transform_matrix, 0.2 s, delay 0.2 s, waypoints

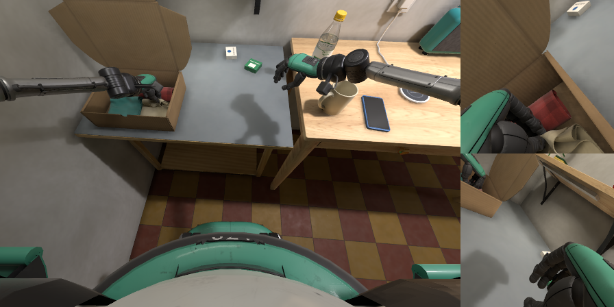R 621 -176 116, 26 29 -92, 62 68 39, 20, tips 15 29 124, 21 64 125, 4 64 125, -12 65 122, -27 67 110. L 628 282 35, 12 -1 -99, -99 7 -12, 0, tips 11 -41 125, 19 -52 126, 3 -52 126, -12 -47 122, -27 -48 110. Base. Head 0 55. Camera 129 0 543, 46 0 -89, 0 -100 0
right matrix: -0.743 0.618 0.259 0.621 0.670 0.683 0.292 -0.176 0.003 0.390 -0.921 0.116; gripper: 0.020; thumb: 0.015 0.029 0.124; index: 0.021 0.064 0.125; middle: 0.004 0.064 0.125; ring: -0.012 0.065 0.122; little: -0.027 0.067 0.110
left matrix: -0.070 -0.991 0.117 0.628 -0.998 0.070 -0.006 0.282 -0.002 -0.117 -0.993 0.035; gripper: 0.000; thumb: 0.011 -0.041 0.125; index: 0.019 -0.052 0.126; middle: 0.003 -0.052 0.126; ring: -0.012 -0.047 0.122; little: -0.027 -0.048 0.110
base: 0.000 0.000 0.000
head: 0.001 0.959

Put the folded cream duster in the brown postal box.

right matrix: -0.743 0.618 0.259 0.622 0.670 0.683 0.292 -0.177 0.003 0.390 -0.921 0.116; thumb: 0.015 0.029 0.125; middle: 0.004 0.064 0.126
left matrix: -0.070 -0.991 0.111 0.631 -0.998 0.069 -0.006 0.282 -0.002 -0.111 -0.994 0.035; thumb: 0.018 -0.072 0.110; index: 0.020 -0.036 0.119; middle: 0.005 -0.043 0.121
base: 0.001 0.000 0.000
